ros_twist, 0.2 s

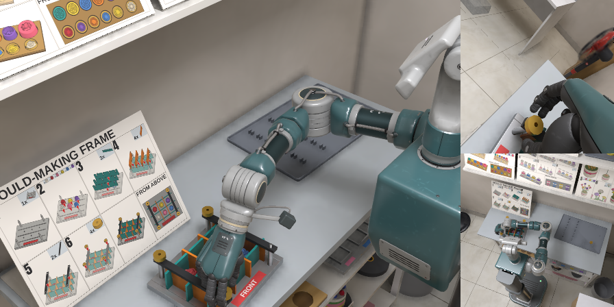R 301 303 92, 2 -2 -100, -23 97 -2, 38, tips 15 20 124, 24 73 125, 7 73 125, -10 40 66, -22 39 60. Base. Camera -220 868 1034, 53 -59 -61, -75 -66 -1

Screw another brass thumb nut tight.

twist: {linear: {x: 0.004, y: 0.001, z: 0.000}, angular: {x: -0.01, y: 0.02, z: 1.65}}
gripper: {position: 0.038}
thumb: {thumb_x: 0.000, thumb_y: 0.000, thumb_z: 0.000}
index: {index_x: 0.000, index_y: 0.000, index_z: 0.000}
middle: {middle_x: 0.000, middle_y: 0.000, middle_z: 0.000}
ring: {ring_x: 0.000, ring_y: 0.000, ring_z: 0.000}
little: {little_x: 0.000, little_y: 0.000, little_z: 0.000}
cmd_vel: {linear: {x: 0.000, y: 0.000}, angular: {z: 0.00}}
